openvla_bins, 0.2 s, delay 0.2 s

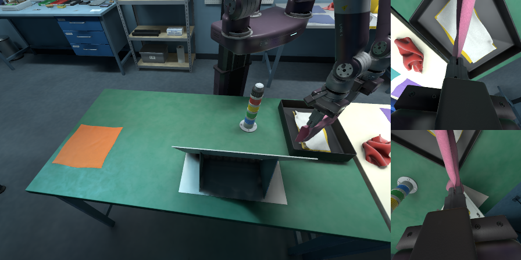R 430 -27 643, 4 66 75, 50 64 -58, 2. L 607 -112 708, 4 66 75, -50 -64 58, 2. Base. Camera 1503, -4 -65 -76

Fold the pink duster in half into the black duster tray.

128 128 128 128 128 128 4 128 128 128 128 128 128 5 131 134 130
